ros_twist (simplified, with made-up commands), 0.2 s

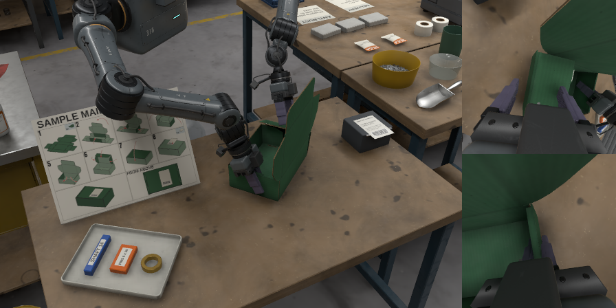R 552 -193 31, 45 4 -89, 9 -100 0, 13. L 508 65 105, 42 -36 -83, 10 -89 44, 80. Base. Camera 1081 -1152 1002, -43 66 -61, 85 53 -2

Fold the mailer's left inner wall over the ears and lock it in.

right_twist: {linear: {x: 0.000, y: 0.000, z: 0.000}, angular: {x: 0.00, y: 0.00, z: 0.00}}
right_gripper: {position: 0.000}
left_twist: {linear: {x: 0.003, y: -0.065, z: -0.033}, angular: {x: -0.11, y: -0.03, z: 0.00}}
left_gripper: {position: 0.080}
cmd_vel: {linear: {x: 0.000, y: 0.000}, angular: {z: 0.00}}
